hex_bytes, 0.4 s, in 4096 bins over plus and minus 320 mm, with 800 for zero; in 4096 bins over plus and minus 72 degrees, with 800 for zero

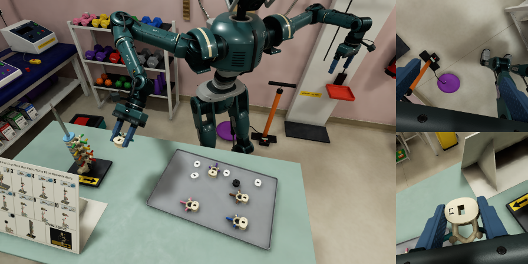R -257 554 510, -36 64 -68, -88 1 47, 43. L 732 527 1015, 0 100 -1, -87 0 -49, 110. Base. Camera 840, 2 70 71, 100 -2 0

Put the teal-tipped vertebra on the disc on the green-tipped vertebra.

9799837875E27EF9BCAAF800800800800800800000800800800
